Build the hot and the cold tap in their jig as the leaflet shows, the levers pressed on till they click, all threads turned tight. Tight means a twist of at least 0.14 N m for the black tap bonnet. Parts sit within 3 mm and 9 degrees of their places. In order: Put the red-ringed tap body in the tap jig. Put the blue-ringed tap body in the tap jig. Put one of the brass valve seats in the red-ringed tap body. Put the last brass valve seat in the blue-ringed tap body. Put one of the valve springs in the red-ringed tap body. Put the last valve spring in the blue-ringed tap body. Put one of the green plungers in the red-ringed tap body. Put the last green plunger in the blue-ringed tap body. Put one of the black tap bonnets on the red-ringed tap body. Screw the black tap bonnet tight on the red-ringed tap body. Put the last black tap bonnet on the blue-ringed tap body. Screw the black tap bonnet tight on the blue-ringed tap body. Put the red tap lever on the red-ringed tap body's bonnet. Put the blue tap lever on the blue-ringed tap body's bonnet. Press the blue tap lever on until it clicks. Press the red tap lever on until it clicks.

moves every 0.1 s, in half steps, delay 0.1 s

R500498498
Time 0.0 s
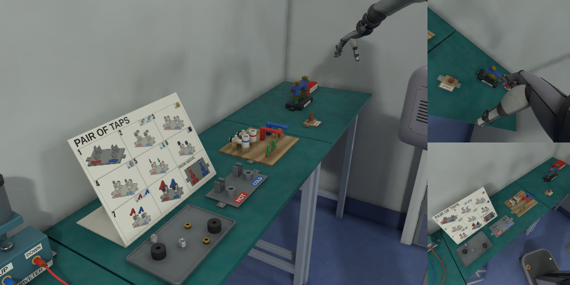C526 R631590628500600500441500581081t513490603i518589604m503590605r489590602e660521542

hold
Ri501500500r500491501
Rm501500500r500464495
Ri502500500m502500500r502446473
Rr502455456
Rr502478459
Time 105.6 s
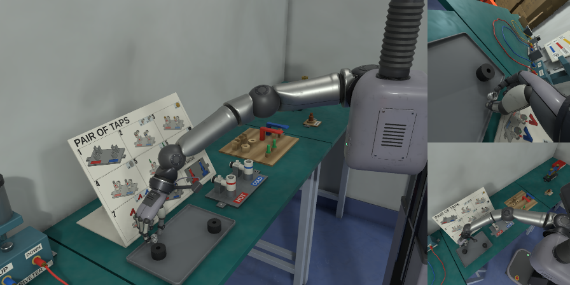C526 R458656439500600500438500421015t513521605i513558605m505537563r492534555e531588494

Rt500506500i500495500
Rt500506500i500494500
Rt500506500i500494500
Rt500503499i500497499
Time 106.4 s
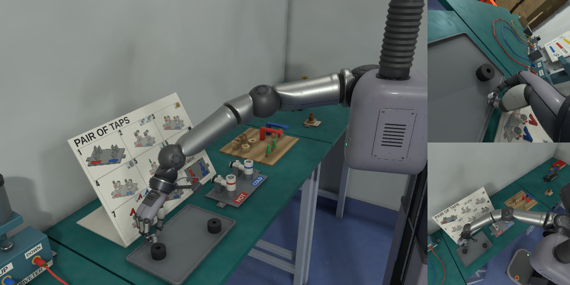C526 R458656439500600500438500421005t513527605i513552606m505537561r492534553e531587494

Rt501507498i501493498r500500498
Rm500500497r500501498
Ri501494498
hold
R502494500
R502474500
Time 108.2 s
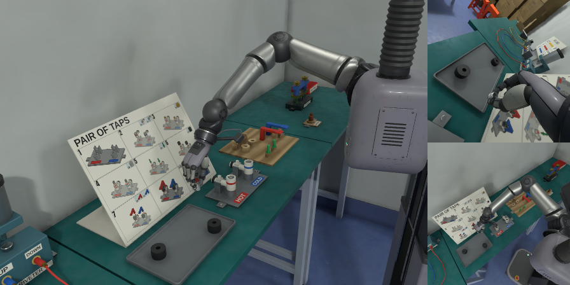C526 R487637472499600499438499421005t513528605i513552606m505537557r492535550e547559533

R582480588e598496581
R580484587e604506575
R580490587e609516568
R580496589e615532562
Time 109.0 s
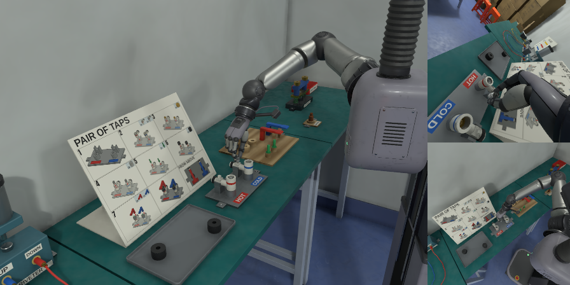C526 R516634504499600498438498421005t513528605i513552606m505537556r492535549e586564559

R541506543
R526514526t501507498i501493498
R513520515t501506499i501494499r500500501
R506516506m500500501
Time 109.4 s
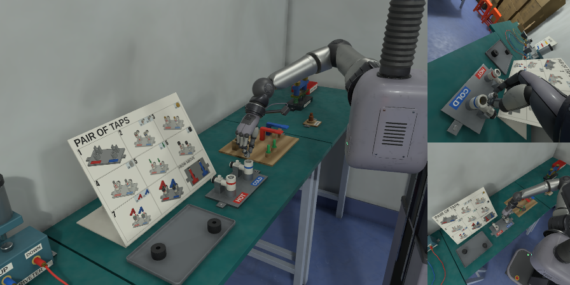C526 R523636512499600499438498421005t513528605i513552606m505537556r492535549e600571561

R502508502
hold
hold
hold
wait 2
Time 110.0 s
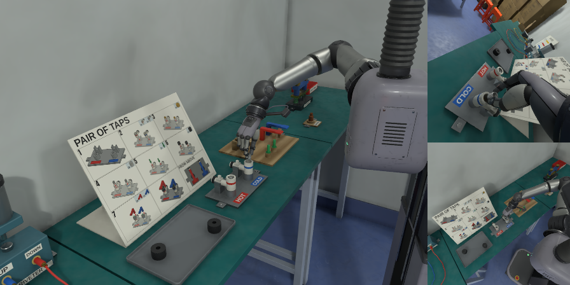C526 R523637513499600499438499421005t513528605i513553606m505537557r492535550e601572561

R498500496
R496500496
hold
hold
hold
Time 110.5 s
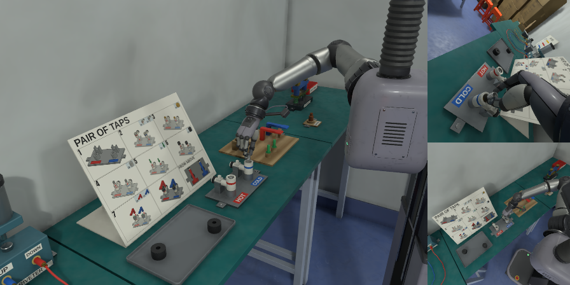C526 R523637512499600499438499421005t513528605i513553606m505537557r492535550e600572561

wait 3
R502506498
R504512498
R504518500
R504518500
R502514498
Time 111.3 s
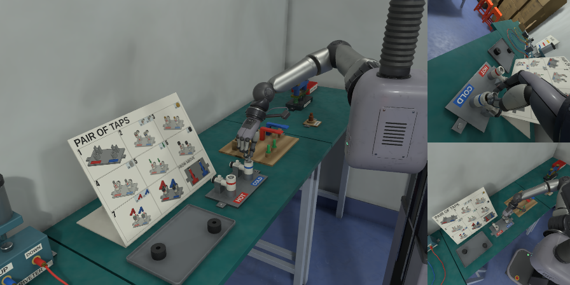C526 R523639512499600499438499421005t513528605i513553606m505537557r492535550e600572561

R500506498
hold
hold
hold
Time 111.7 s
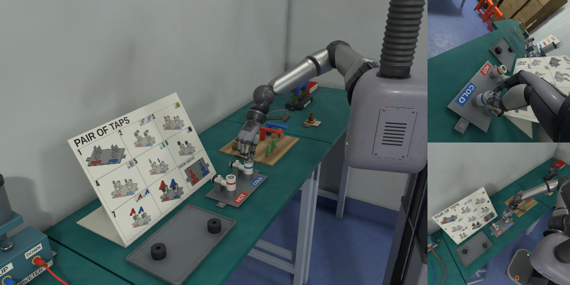C526 R524641513499600499438499421005t513528605i513553606m505537557r492535550e600572561

Rt500503499i500496499
Rt499500500i500499500
Rt500498500i500502500
Rt500497500i500503500
Rt501496500i500504500
Ri500504500
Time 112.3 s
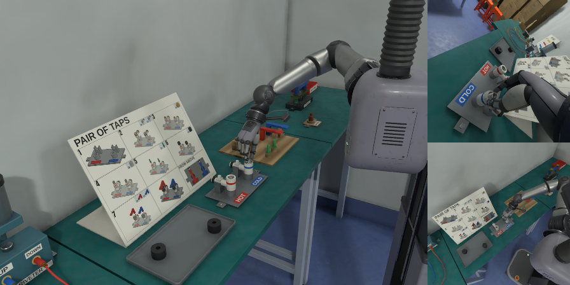C526 R524641513499600499438499421009t513525605i513555606m505537557r492535550e600572561

Ri500501499m500500502r500499502
Rt500500499r500499504
Ri499498499m500501503
Rm500500502r500500503
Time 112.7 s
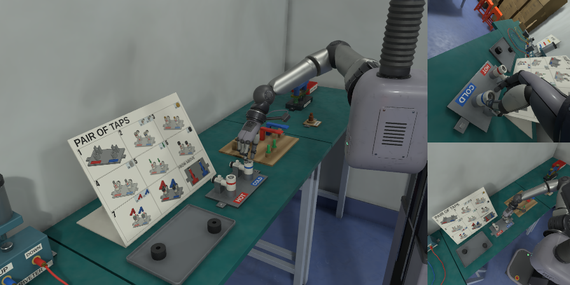C526 R524641513499600499438499421011t513523605i513556605m505537559r492534553e600572561

Rm500500502
Ri500499500
Rm500500502
hold
R502492500
R504480506m500500501
R511474519500502500500
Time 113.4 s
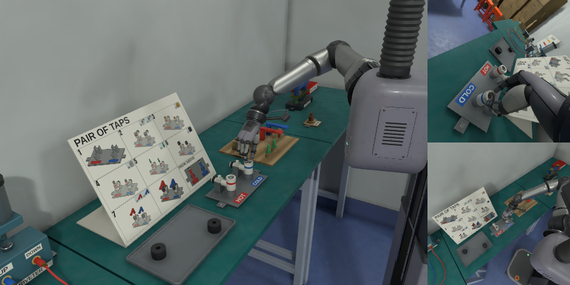C526 R524641513499600499438499421011t513523604i513555605m505537562r492534555e600572561

R521480537500506500500
R532492556500508500500
R543502575502512500500
R551510591502514500500
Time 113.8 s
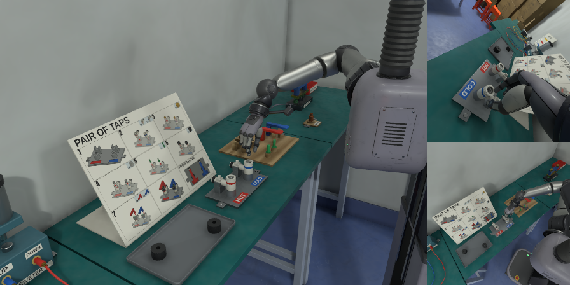C526 R527638519499600499436498423010t513523604i513555605m505537562r492534555e609577561

R555514598502514498500
R555516598502514498500
R553516593502512498500
R546516579502510498500
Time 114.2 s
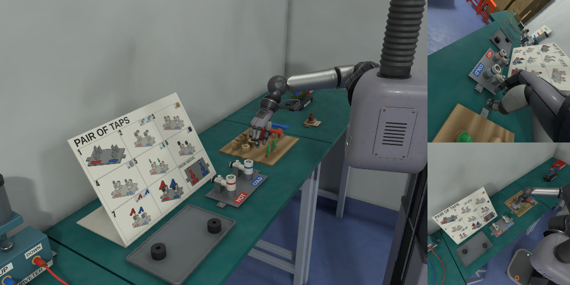C526 R536640536499600499430499429010t513523604i513555605m505537562r492534555e624589556

R534512562502508498500
R523506540
hold
R502500504500502500500
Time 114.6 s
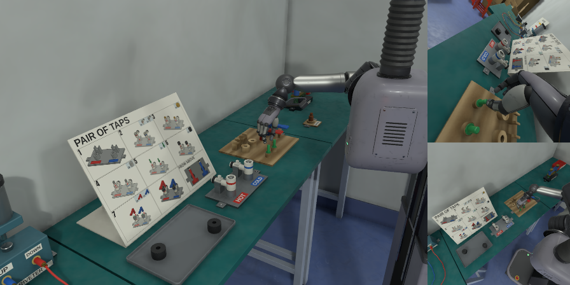C526 R544642548500600500426500433010t513523604i513555605m505537562r492534555e631594552

hold
hold
hold
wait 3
R500512500
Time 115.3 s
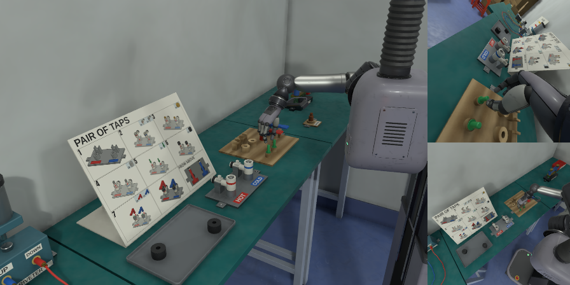C526 R544642549500600500426500433010t513523604i513555605m505537562r492534555e631594552

R500526500
R500534498
R500532498
R498520498
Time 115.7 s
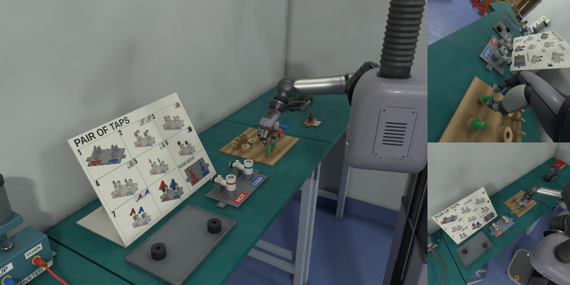C526 R544647549500600500426500433010t513523604i513555605m505537562r492534555e631594552

R500510498
hold
hold
hold
Rt499503500i500496500
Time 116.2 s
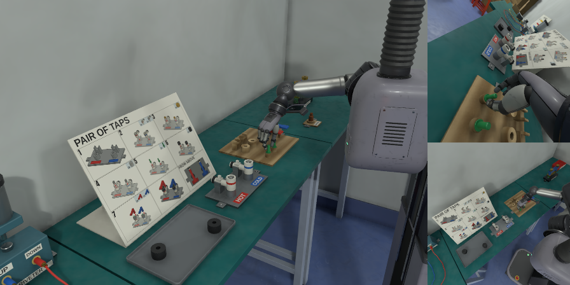C526 R544649549500600500426500433010t513523604i513555605m505537562r492534555e631594552

Rt499504500
Ri500495500
Rt500504500i501495500
Rt500504500i500495500
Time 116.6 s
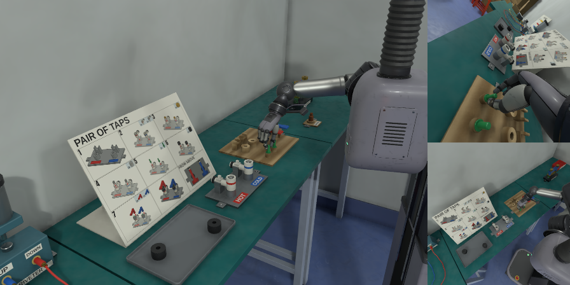C526 R544649549500600500426500433005t512527604i513551605m505537562r492534555e631594552

Rt500504500i500495500
Rt500501500i500497500
Rt501504499i501495498m500500499
Rt501505498i501494497m500500497r500500498
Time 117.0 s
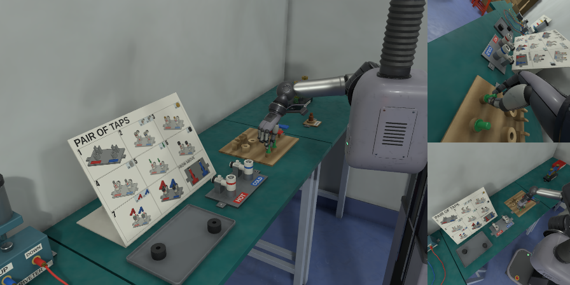C526 R544649549500600500426500433002t512528605i513548606m505537562r492534555e631594552

Rt501508498i501493498
Rm500500497r500500497
Rm500500497
Rr500500498
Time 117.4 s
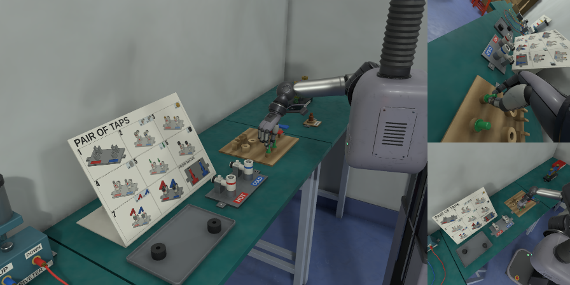C526 R544649549500600500426500433000t513529604i513547606m505537559r492534553e631594552

hold
R498494498m500500498r500501498
R498472498
R495448492
R484430473
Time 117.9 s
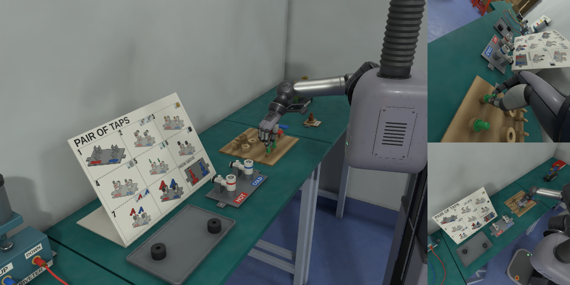C526 R544647549500600500426500433000t513529605i513547606m505537556r492535550e631594552

R470426448
R454438421500498502500
R441454404
R436468394498500502500
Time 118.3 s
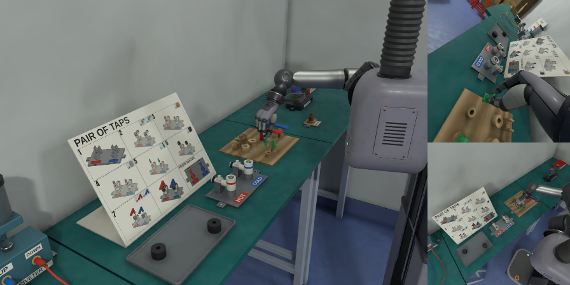C526 R540635542499600500426500433000t513529605i513547606m505537556r492535550e629591554

R436472390496500502500
R436478388
R434482388
R434490388498500502500
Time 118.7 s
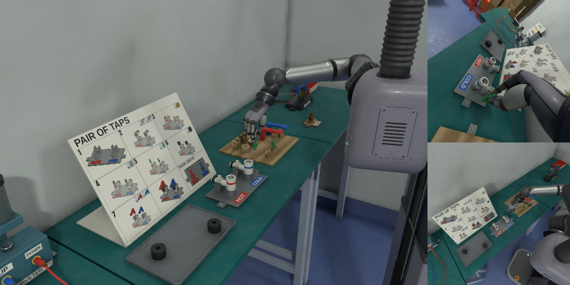C526 R528630522499600499426498433000t513529605i513547606m505537556r492535550e615581559

R434496388498500504500
R436500392
R443500398
R452500417496500502500
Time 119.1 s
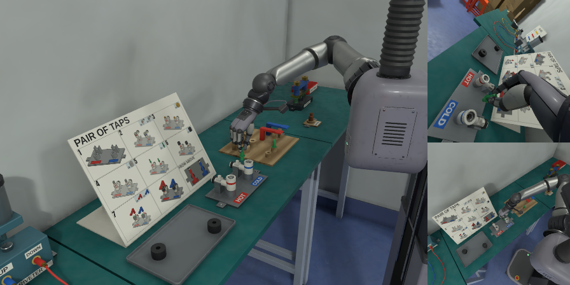C526 R516629503497600499426497433000t513529605i513547606m505537556r492535550e593566560

R464502438
R477512462
R488518477
R495516488500500502500
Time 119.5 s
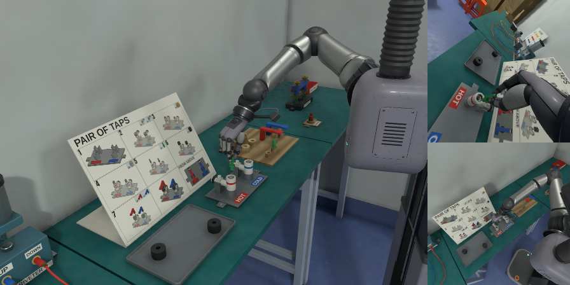C526 R509630491497600497426496433000t513529605i513547606m505537556r492535550e578560555

hold
hold
R500500498
hold
